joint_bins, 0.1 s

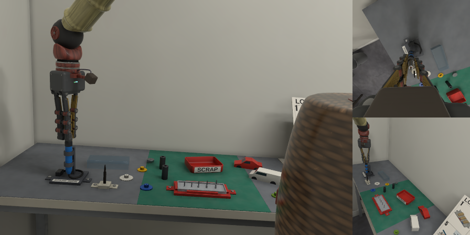R joints -1 60 19 49 0 52 -13, 811 14 949, 0 0 -100, 25 -97 0, 19. Torso joints 409. Camera 97 529 1197, 54 -81 -21, -82 -56 7

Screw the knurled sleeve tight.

128 128 128 128 128 128 174 19 128
